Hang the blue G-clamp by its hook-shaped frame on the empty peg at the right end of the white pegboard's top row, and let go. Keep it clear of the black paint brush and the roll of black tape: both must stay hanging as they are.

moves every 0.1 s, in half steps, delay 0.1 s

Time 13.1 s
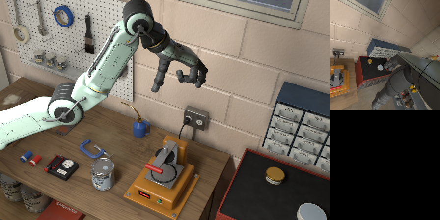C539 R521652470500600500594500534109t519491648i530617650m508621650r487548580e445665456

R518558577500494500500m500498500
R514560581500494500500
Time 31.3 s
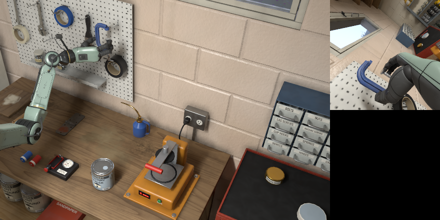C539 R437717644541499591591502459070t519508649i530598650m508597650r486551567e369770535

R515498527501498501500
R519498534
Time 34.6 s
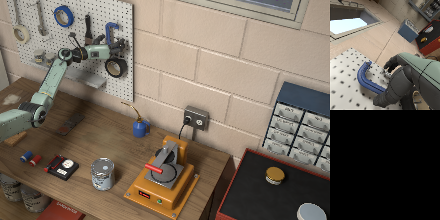C539 R446725664540499592592503460095t519499648i530614650m508612650r486549574e375754544

R497500491
R492500480t500501501r500500502
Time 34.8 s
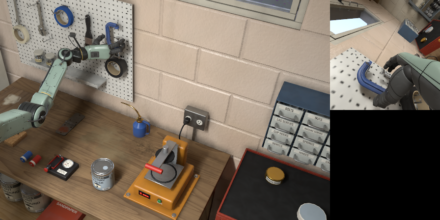C539 R446725664540499592592503460096t519498648i531614650m508613650r487548578e375754544

R484498466
R477498453t500501500
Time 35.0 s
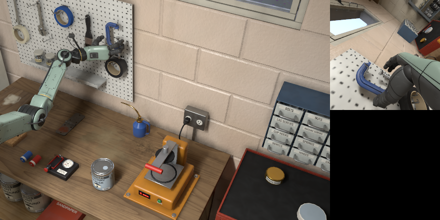C539 R445725661540499592592503460096t519498649i531614650m508613650r487548579e374756543

R471500442
R466498430
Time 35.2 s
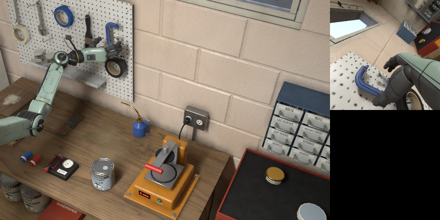C539 R442725655540499592592503460095t519499649i531614650m508613650r487549580e373762540

R465498426
R469500430
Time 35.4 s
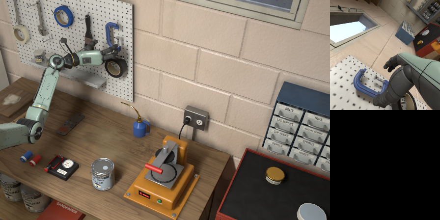C539 R438725647540499592592503460095t519499648i531614650m508613650r487549580e371769535

R473500440
R480500456
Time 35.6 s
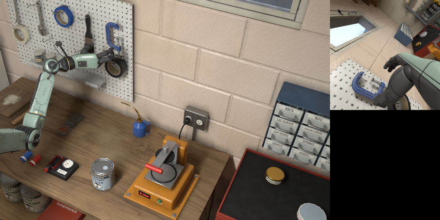C539 R435725640540499592592503460095t519499648i531614650m508613650r487549580e369775531

R488500473
R495500489
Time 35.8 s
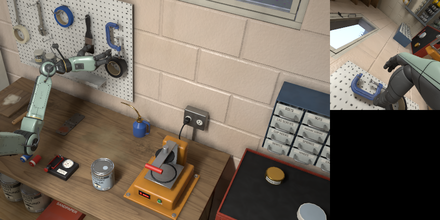C539 R433725635540499592592503460095t519499648i531614650m508613650r487549580e367779528

hold
hold
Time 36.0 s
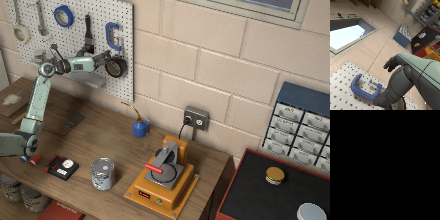C539 R432725635540499592592503460095t519499648i531614650m508613650r487549580e367780527

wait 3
R501500501
hold
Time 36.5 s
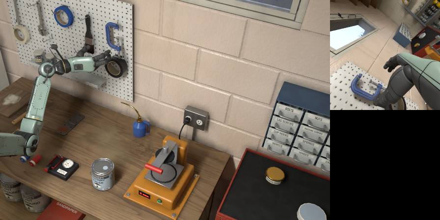C539 R432725635540499592592503460095t519499648i531614650m508613650r487549580e367780527

hold
hold
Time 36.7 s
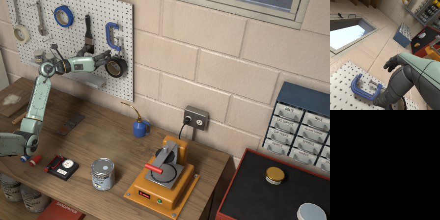C539 R433725635540499592592503460095t519499648i531614650m508613650r487549580e367780527

hold
hold
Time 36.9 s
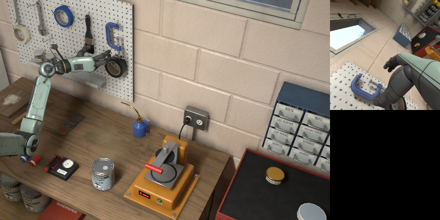C539 R433725635540499592592503460095t519499648i531614650m508613650r487549580e367780527

hold
hold
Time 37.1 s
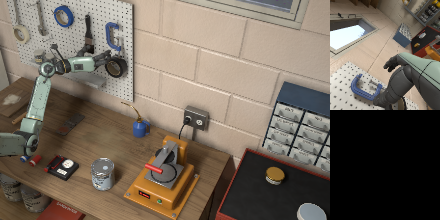C539 R433725635540499592592503460095t519499648i531614650m508613650r487549580e367780527

hold
hold
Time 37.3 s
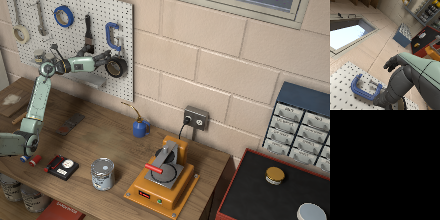C539 R433725635540499592592503460095t519499648i531614650m508613650r487549580e367780527

done
